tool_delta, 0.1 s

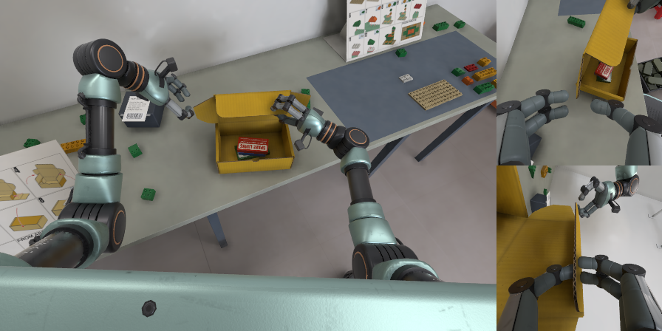R 67 499 480, -87 -16 46, 2 -96 -29, 0, tips 0 -10 130, 12 6 130, -12 7 130. L -162 493 478, 51 80 31, 39 11 -91, 28, tips 0 24 129, 12 -22 131, -12 -22 130. Base. Head 2 60. Camera 707, 0 87 50, 100 0 0

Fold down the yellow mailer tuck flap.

R501496500501501501500t500505497i500495497m500491495 L500500500500500500501t500501500i500500500m500499500 B500500500
